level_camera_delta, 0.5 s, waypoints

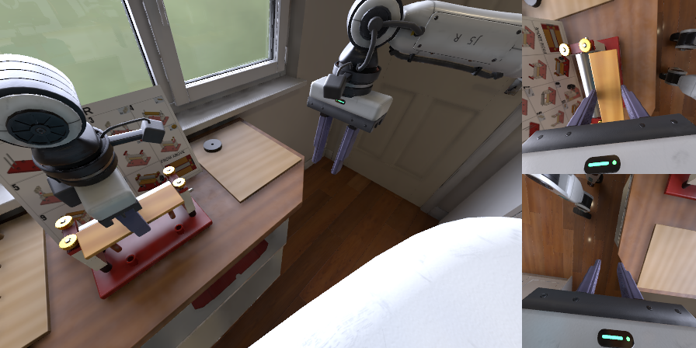R 150 301 340, 0 100 0, -69 0 73, 40. L -246 331 216, -18 97 18, 65 25 -71, 57. Head -30 45. Camera 1363, 0 71 71, 100 0 0

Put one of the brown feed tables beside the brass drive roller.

R500500500 L496539504500500500490 E501500
